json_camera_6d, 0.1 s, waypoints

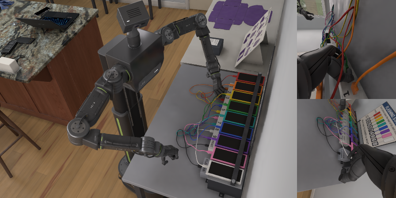R 108 291 1367, 26 81 53, 80 -49 35, 22, tips 13 16 90, 13 63 91, 5 37 62, -8 34 56, -18 33 50. L 479 -26 1849, 69 68 23, 47 -67 58, 18, tips 14 -18 91, 14 -61 91, 6 -36 61, -8 -34 55, -18 -33 47. Base. Camera 1370, -11 -69 -71
{"right": {"position": [0.108, 0.291, 1.367], "rotation": [-0.544, -0.330, 0.771, 0.798, -0.489, 0.353], "gripper": 0.022, "thumb": [0.013, 0.016, 0.090], "index": [0.013, 0.063, 0.091], "middle": [0.005, 0.037, 0.062], "ring": [-0.008, 0.034, 0.056], "little": [-0.018, 0.033, 0.050]}, "left": {"position": [0.479, -0.026, 1.849], "rotation": [-0.548, 0.293, 0.783, 0.469, -0.668, 0.578], "gripper": 0.018, "thumb": [0.014, -0.018, 0.091], "index": [0.014, -0.061, 0.091], "middle": [0.006, -0.036, 0.061], "ring": [-0.008, -0.034, 0.055], "little": [-0.018, -0.033, 0.047]}, "base": [0.000, 0.000, 0.000]}

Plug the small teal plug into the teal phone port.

{"right": {"position": [0.107, 0.290, 1.367], "rotation": [-0.542, -0.328, 0.774, 0.798, -0.491, 0.350], "gripper": 0.022, "thumb": [0.013, 0.015, 0.090], "index": [0.013, 0.064, 0.091], "middle": [0.005, 0.037, 0.062], "ring": [-0.008, 0.034, 0.056], "little": [-0.018, 0.033, 0.049]}, "left": {"position": [0.457, -0.055, 1.830], "rotation": [-0.551, 0.291, 0.782, 0.471, -0.665, 0.580], "gripper": 0.018, "thumb": [0.014, -0.018, 0.090], "index": [0.014, -0.061, 0.091], "middle": [0.006, -0.037, 0.062], "ring": [-0.008, -0.034, 0.056], "little": [-0.018, -0.033, 0.049]}, "base": [0.000, 0.000, 0.001]}
